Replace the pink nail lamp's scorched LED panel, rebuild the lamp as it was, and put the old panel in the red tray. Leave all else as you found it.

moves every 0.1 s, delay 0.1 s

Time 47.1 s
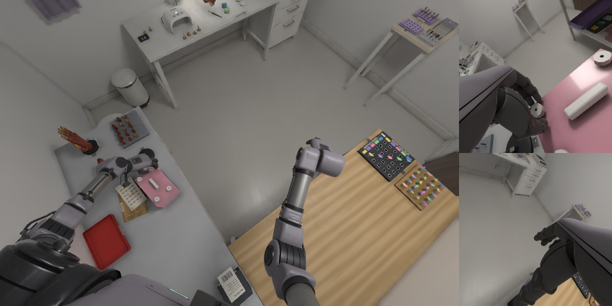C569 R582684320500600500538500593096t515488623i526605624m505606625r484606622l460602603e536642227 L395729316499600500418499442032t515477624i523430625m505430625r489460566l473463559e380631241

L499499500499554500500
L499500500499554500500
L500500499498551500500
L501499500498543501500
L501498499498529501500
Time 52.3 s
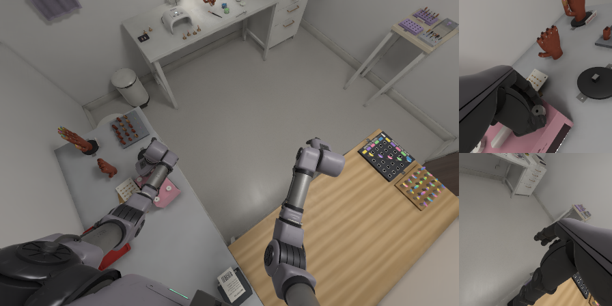C569 R582684320500600500538500593096t515488623i526605624m505606625r484606622l460602603e536643227 L395729317500600501588499547016t515471624i522441625m505440625r488457556l472460551e420647253

L502500499499454500500
L502500499499463500500
L502499499499479499500
hold
Lt501489497i500504499m500508497
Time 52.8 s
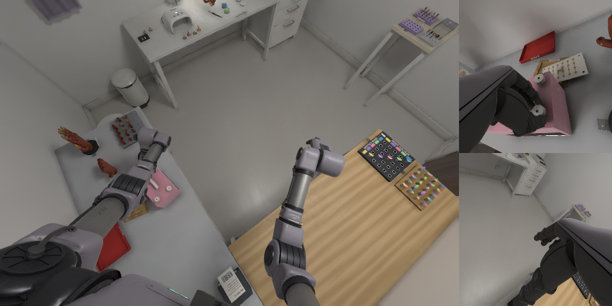C569 R582684320500600500538500593096t515488623i526605624m505606625r484606622l460602603e536643227 L395729316499600500534500594016t515471624i522441625m505440625r488457556l472460551e421639273

Lt501487497i500505499m500509497
Lt501490498i500504499m500507498
Lt500497499i500502499m500502499
Lt500500499i500500499m500500499
L501501500t500501500i500499500m500499500
Li500499500m500499500
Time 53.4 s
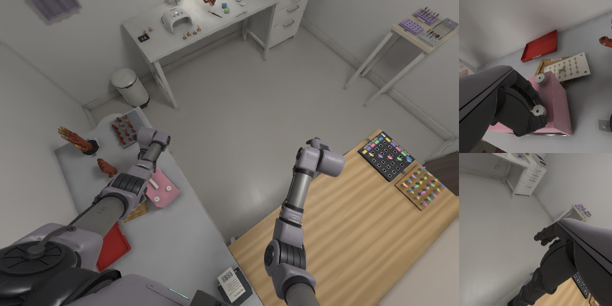C569 R582684320500600500538500593096t515488623i526605624m505606625r484606622l460602603e536642227 L395728316499600500534500594018t516472624i522440625m505440625r488457556l472460551e421639273

Lt500501500i500499500m500499500
L501500500500502500500t500503500i500497500m500497499
L500500500500514500500t499507500i501491500m500492500r500501503l500501502
L500500500500528500500t499505500i501490500r500502506l500501504
L500501499500541500500t499502500i501494500r500503507l500501504
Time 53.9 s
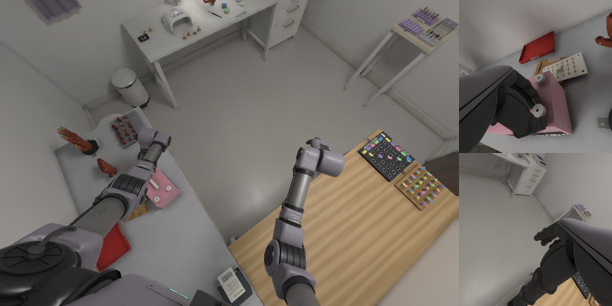C569 R582684320500600500538500593096t515488623i526605624m505606625r484606622l460602603e536642227 L395728317500600500542500591025t516476624i522435625m505435625r488457556l472460551e421640271

L499501500500549500500t500499500m500498500r500502506l500501505
L500501500500553500500t500498500i500501500r500501504l500501504
L500500501501552500500r500500503l500501504
L500500500501546500500l500501502
L499499500501537501500
